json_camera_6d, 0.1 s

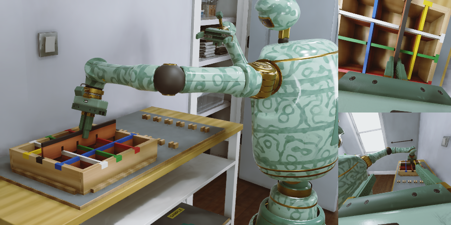R 176 -307 1803, -41 30 -86, -91 -23 35, 110. L -278 71 1408, -21 98 -2, -83 -17 53, 7. Base. Camera 556, 3 -96 -27
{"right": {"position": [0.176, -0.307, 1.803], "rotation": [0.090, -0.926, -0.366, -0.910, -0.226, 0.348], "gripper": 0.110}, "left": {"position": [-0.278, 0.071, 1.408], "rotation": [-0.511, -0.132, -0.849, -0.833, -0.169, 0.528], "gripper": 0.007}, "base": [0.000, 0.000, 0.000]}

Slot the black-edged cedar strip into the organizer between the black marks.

{"right": {"position": [0.176, -0.307, 1.804], "rotation": [0.090, -0.926, -0.366, -0.910, -0.226, 0.348], "gripper": 0.110}, "left": {"position": [-0.278, 0.094, 1.414], "rotation": [-0.513, -0.123, -0.849, -0.832, -0.169, 0.528], "gripper": 0.000}, "base": [0.000, 0.000, 0.000]}
